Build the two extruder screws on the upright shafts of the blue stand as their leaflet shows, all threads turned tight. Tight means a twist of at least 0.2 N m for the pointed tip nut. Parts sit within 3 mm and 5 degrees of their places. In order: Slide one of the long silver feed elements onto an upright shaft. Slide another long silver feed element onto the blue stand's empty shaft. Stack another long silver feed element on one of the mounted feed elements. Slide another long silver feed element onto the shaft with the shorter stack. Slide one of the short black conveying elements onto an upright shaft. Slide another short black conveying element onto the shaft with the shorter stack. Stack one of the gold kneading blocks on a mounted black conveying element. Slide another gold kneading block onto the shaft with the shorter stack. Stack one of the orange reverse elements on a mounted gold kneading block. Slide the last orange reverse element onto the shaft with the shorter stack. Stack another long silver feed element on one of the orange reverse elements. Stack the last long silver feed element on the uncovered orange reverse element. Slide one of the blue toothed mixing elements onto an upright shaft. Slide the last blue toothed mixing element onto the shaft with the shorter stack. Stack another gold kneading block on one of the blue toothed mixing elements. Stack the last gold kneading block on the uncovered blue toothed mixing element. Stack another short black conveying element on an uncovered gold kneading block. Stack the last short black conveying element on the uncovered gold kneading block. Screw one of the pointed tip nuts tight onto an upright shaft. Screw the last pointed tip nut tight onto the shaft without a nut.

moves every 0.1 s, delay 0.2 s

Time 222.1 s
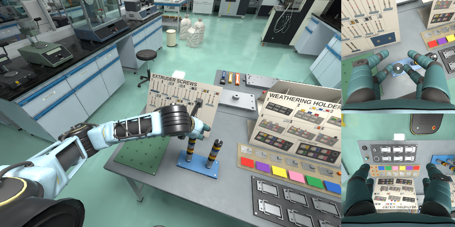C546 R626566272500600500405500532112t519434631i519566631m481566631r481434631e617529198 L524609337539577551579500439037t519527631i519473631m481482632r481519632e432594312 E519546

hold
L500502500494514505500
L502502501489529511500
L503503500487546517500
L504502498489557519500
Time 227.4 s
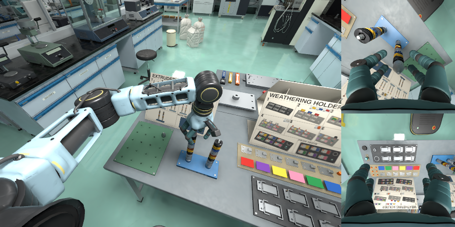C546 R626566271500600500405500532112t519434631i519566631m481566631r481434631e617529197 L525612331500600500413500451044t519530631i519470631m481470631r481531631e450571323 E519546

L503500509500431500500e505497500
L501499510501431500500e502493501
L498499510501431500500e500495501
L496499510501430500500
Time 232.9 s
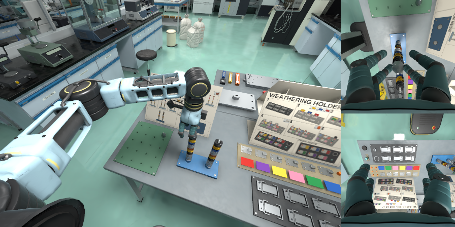C546 R626566272500600500405500532112t519434631i519566631m481566631r481434631e617529197 L519613337500600500550501587044t519530631i519470631m481482632r481518632e444564325 E519546

L503499502501534499500
hold
hold
hold
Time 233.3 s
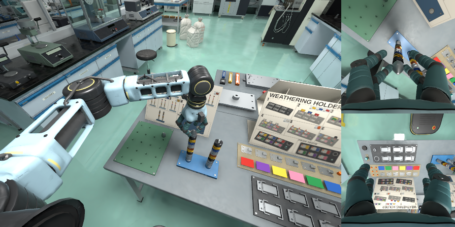C546 R626566271500600500405500532112t519434631i519566631m481566631r481434631e617529197 L521613339500600500593500536044t519530631i519470631m481482632r481518632e446562325 E519546

L498499500500500500500
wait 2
L498499499500498500500m500502500r500498500
L498499499500494500500m500501500r500499500
L496500498500483500500t500501500i500499500m500499500r500501500
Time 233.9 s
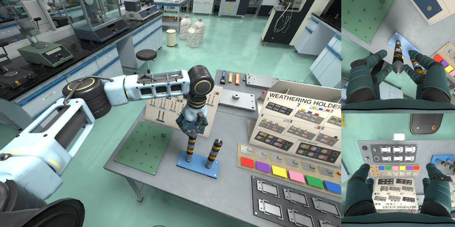C546 R626566271500600500405500532112t519434631i519566631m481566631r481434631e617529197 L521613339500600500594500533044t519530631i519470631m481482632r481518632e446562325 E519546

L494500497500470500500t500504500i500496500m500497499r500503499
L493500495500454500500t500503500i500497500m500497499r500503499
L492500492500441500500t500499500i500501500
L493499490500434500500m500497500r500503500
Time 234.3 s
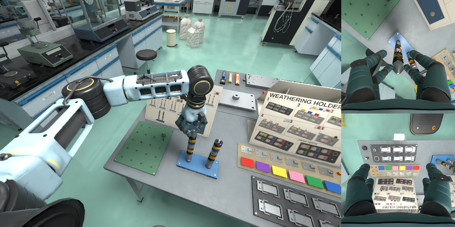C546 R626566271500600500405500532112t519434631i519566631m481566631r481434631e617528197 L520613339500600500586500550046t519532631i519469631m481479632r481521632e445563325 E519546

L495499489500431500500m500491500r500509500e494504499
L497500489500430500500r500508500e499501500
L499500489500430500500
L502500489499431500500
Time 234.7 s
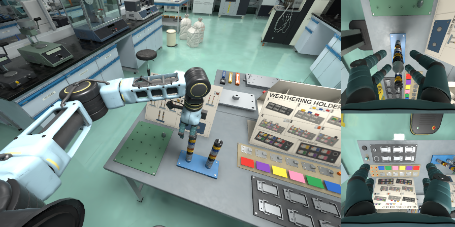C546 R626566271500600500405500532112t519434631i519566631m481566631r481434631e617529197 L518613336500600500525500597046t519531631i519469631m481475632r481525631e443565325 E519546

L504499489499431500500
L506499491500430500500
L507500493500430500500
L509500495500430499500e510504499
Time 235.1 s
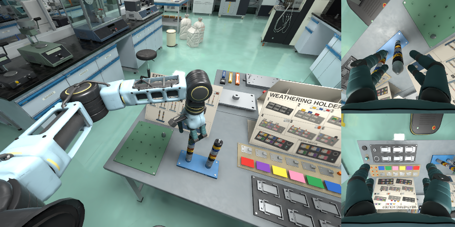C546 R626566271500600500405500532112t519434631i519566631m481566631r481434631e617528197 L519612332500600500441500581045t519531631i519469631m481469632r481531631e443566324 E519546

L510499497500431499500e511503499
L509499500500431500500e511503499
L509500501500431500500e512504499
L508500504500430499500
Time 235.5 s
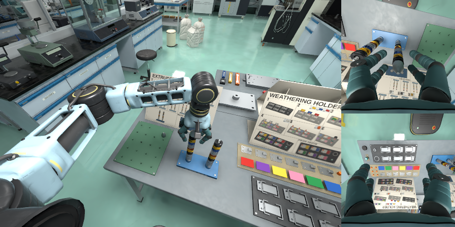C546 R626566271500600500405500532112t519434631i519566631m481566631r481434631e617529197 L523613330500600500400500504045t519531631i519469631m481469632r481531631e447568324 E519546

L507500506500430499500
L505499508500430499500
L503499509500431500500
L501500510501431500500
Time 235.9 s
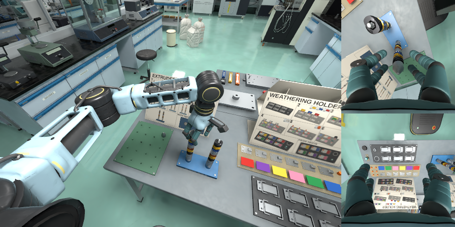C546 R626566271500600500405500532112t519434631i519566631m481566631r481434631e617528197 L526613332500600500434500425045t519531631i519469631m481469632r481531631e451569324 E519546

L498500510501431500500e503503499
L496500510501431500500e500503499
L494499509500430500500e498503499
L492499508500430500500
